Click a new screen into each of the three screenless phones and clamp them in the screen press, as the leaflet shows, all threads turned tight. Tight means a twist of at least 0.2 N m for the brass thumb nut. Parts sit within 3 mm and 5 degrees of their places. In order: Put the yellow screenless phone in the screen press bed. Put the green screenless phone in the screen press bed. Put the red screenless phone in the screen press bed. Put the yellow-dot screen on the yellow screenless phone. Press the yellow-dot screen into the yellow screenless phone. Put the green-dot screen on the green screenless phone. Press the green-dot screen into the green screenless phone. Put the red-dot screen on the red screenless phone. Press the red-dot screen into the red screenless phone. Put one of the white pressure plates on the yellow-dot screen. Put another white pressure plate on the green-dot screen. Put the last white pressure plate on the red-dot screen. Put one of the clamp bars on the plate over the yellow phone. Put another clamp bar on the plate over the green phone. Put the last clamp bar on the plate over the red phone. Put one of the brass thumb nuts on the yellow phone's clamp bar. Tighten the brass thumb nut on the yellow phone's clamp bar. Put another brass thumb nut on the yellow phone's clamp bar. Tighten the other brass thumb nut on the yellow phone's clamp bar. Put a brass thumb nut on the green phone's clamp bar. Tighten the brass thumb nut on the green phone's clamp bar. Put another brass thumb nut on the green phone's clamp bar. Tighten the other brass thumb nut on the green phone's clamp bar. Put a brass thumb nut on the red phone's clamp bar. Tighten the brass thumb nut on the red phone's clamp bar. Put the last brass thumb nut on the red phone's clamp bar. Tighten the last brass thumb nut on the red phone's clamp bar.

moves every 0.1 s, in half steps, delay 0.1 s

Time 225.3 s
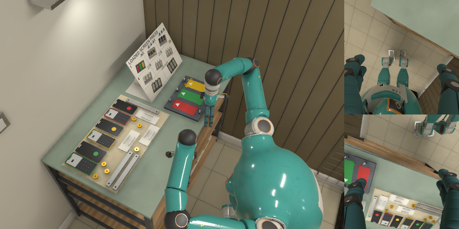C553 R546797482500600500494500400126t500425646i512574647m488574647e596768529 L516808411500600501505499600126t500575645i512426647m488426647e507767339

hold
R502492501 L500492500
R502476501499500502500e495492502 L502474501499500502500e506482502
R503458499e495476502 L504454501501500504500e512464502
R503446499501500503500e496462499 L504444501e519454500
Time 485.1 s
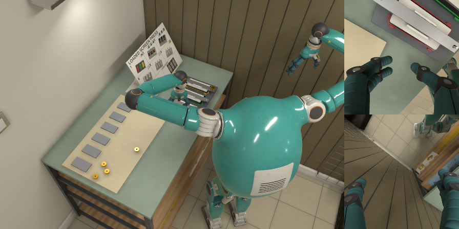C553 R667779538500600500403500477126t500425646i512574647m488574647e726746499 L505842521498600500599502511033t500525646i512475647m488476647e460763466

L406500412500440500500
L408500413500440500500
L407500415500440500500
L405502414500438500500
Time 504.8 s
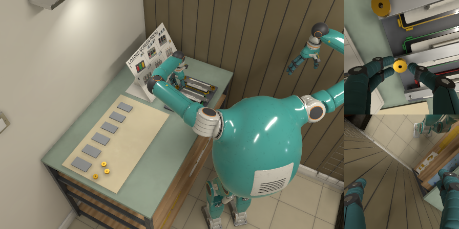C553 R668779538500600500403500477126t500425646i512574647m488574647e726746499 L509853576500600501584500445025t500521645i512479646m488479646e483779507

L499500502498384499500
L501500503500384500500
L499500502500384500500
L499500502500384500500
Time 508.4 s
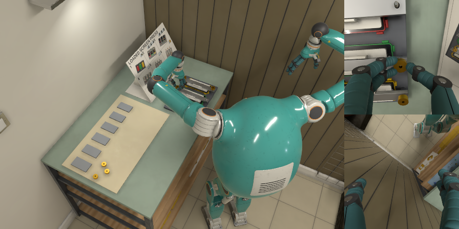C553 R667779538500600500403500477126t500425646i512574647m488574647e726746500 L508853577500600501430499572014t500516645i512485646m488485646e483780508

L502498501502614501500
L502500501502616501500
L502500501502616501500
L503500499502616501500
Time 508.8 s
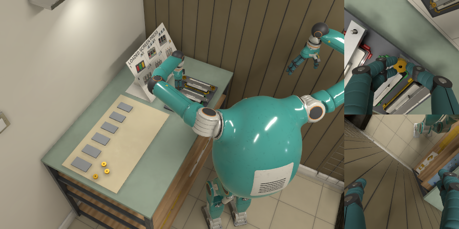C553 R667779538500600500403500477126t500425646i512574647m488574647e726746500 L509854577501600501509499600014t500516645i512485646m488485646e484780508

L501500498502616501500e500492500
L501500498502616501500
L501498498502614501500
L501500498500614500500
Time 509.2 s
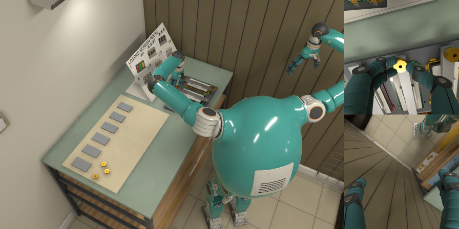C553 R668779538500600500403500477126t500425646i512574647m488574647e726746499 L509854577500600501582499557014t500516645i512485646m488485646e483779508

L501500498500616500500
L501500498502616501500
L499500497502614501500
L499498497502614501500
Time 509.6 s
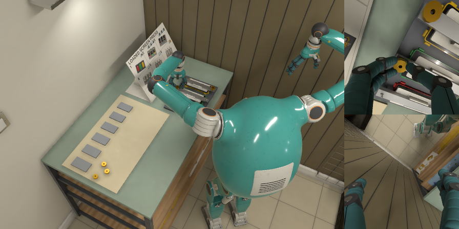C553 R667779538500600500403500477126t500425646i512574647m488574647e726746499 L509854577500600501597500475014t500516645i512485646m488485646e483780508

L499500497500614500500
L498500499500614500500
L498500499500616500500
L498500499502614501500
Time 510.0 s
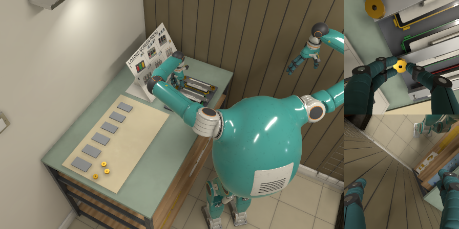C553 R667779538500600500403500477126t500425646i512574647m488574647e726746499 L509854576501600501544501410014t500516645i512485646m488485646e483780507

L498500499502598501500
L498500499500576500500
L500500500500542500500t500481492i500515495m500516494
L500500500500514500500t500486494i500511496m500513495
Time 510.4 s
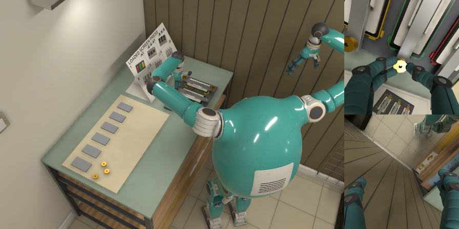C553 R668779538500600500403500477126t500425646i512574647m488574647e726746499 L508854576501600501480501402014t500516645i512485646m488485646e483780507

hold
hold
Lt500489496i500509497m500510497
L500500500499498502500t500496499i500503499m500503499
L501500498499488502500t500501500i500499500m500499500
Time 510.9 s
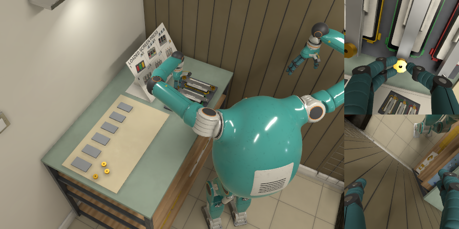C553 R667779538500600500403500477126t500425646i512574647m488574647e726746499 L508854576500600501479501402015t500517645i512484646m488484647e483780507

L501500498500462500500t500502500i500498500m500498500
L502500501499434497500t500503500i500497500m500497500
L502500501499412497500t500504500i500496500m500497500e501494503
L502500501500398500500
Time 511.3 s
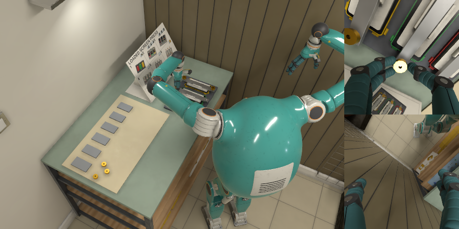C553 R667779538500600500403500477126t500425646i512574647m488574647e726746499 L509854576501600501523501403022t500520645i512481646m488481647e483779507

L502498501500392500500
L502500501498392499500t500501500m500498500
L502500501498394499500t500501500i500499500
L501500503500394500500
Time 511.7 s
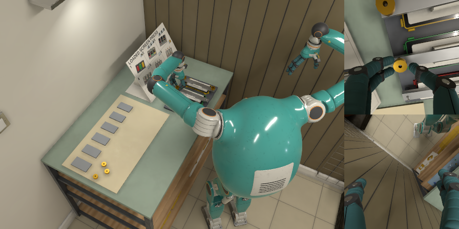C553 R667779538500600500403500477126t500425646i512574647m488574647e726746499 L509854576500600501586500450026t500522645i512479646m488479647e483779508

L501500503500392500500t500501500
L501500503500392500500
L499500502500392500500
L499500502501392498500
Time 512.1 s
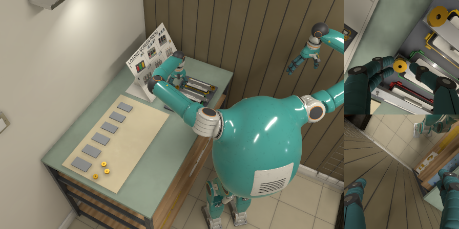C553 R668779538500600500403500477126t500425646i512574647m488574647e726746499 L509853577500600501596500528028t500523645i512478647m488478647e484780508

L497500501501392498500
L497500501498392499500
L497500501498392499500
L499500502498392499500
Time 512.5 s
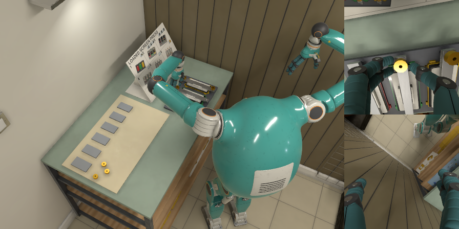C553 R667779538500600500403500477126t500425646i512574647m488574647e726746499 L509853577501600501546499589028t500523645i512478647m488478647e484780508

L497500501500392500500e502492501
L498500499500392500500
L498498499500392500500
L498502499498394499500
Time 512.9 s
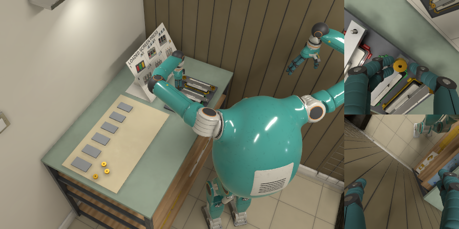C553 R668779538500600500403500477126t500425646i512574647m488574647e726746499 L508853577500600501467499594028t500523645i512478647m488478647e484779508

L498500499498392499500
L499500497499392497500
L499500497501392498500
L499500497500394500500
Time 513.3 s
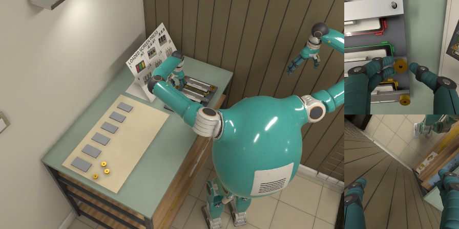C553 R667779538500600500403500477126t500425646i512574647m488574647e726746499 L508853577501600501409500542028t500523645i512478647m488478647e483780507

L499500497498406499500
L500500500498426499500
L500500500500458500500
hold
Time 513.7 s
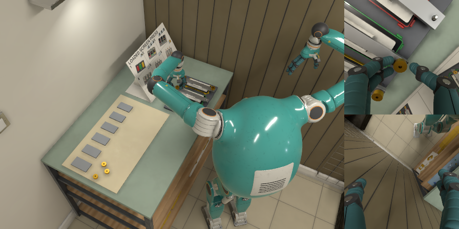C553 R667779538500600500403500477126t500425646i512574647m488574647e726746499 L508853577501600501401501488028t500523645i512478647m488478647e483780507

L500500500500498500500
L500500500
Lt500496500i500504500m500505500
L500500500500506500500i500505500m500506500
L500500500500516500500t500496500m500506500
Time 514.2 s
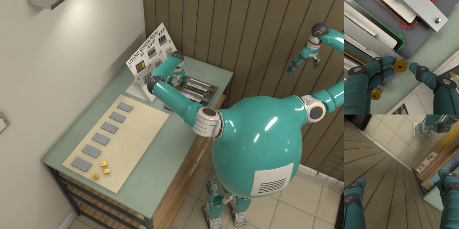C553 R667779538500600500403500477126t500425646i512574647m488574647e726746499 L508853577501600501401501488024t500521645i512480647m488480647e483780507

L499502502500540500500t500496500i500505500m500506500
L499502502500568500500t500496500i500500499m500501500
L499502502502590501500t500499500i500501499m500502499
L499500502502604501500t500492497i500507498m500507497
